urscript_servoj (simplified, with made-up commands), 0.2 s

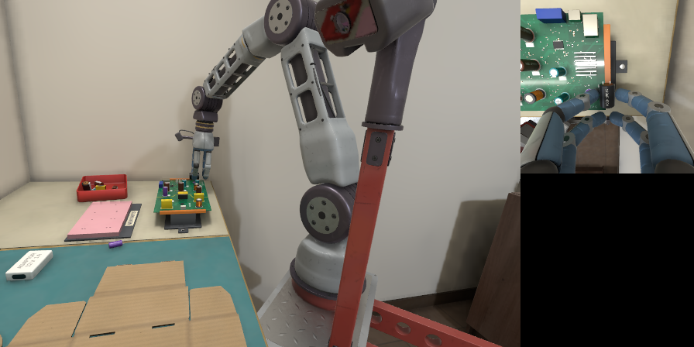R joints 17 19 107 5 53 26, 811 -135 858, 5 6 -100, 69 -73 -1, 22, tips 18 -19 147, 18 19 147, -18 10 144, -18 -10 144. Torso joints 226. Base. Camera 224 591 1129, 43 -87 -26, -88 -46 8
servoj([0.3027, 0.3230, 1.8708, 0.0870, 0.9191, 0.4604])
rq_move(210)
set_thumb([0.018, -0.019, 0.147])
set_index([0.018, 0.019, 0.147])
set_middle([-0.018, 0.010, 0.144])
set_ring([-0.018, -0.010, 0.144])
set_torso([0.226])
set_base([0.000, 0.000, 0.0000])

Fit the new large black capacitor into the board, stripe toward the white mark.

servoj([0.4184, 0.2890, 1.9726, 0.4198, 0.8107, 0.1156])
rq_move(191)
set_thumb([0.018, -0.024, 0.146])
set_index([0.018, 0.025, 0.146])
set_middle([-0.018, 0.022, 0.146])
set_ring([-0.018, -0.021, 0.146])
set_base([0.000, 0.000, 0.0001])
